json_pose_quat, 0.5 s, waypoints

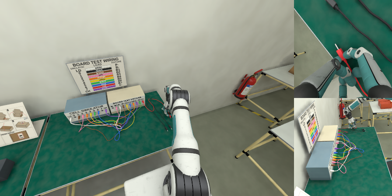R 609 -269 864, -36 3 -93, 93 -6 -36, 39, tips 0 28 100, 11 -1 143, 16 22 109, -16 22 108, -12 -2 144. Base. Camera 22 158 1732, 69 -24 -68, -32 -95 0
{"arm": {"position": [0.609, -0.269, 0.864], "rotation": [0.134, -0.719, -0.671, 0.124], "gripper": 0.039, "thumb": [0.000, 0.028, 0.100], "index": [0.011, -0.001, 0.143], "middle": [0.016, 0.022, 0.109], "ring": [-0.016, 0.022, 0.108], "little": [-0.012, -0.002, 0.144]}, "base": [0.000, 0.000, 0.000]}

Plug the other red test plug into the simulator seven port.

{"arm": {"position": [0.609, -0.268, 0.888], "thumb": [0.000, 0.029, 0.100], "index": [0.000, 0.000, 0.137], "little": [0.001, -0.001, 0.136]}}
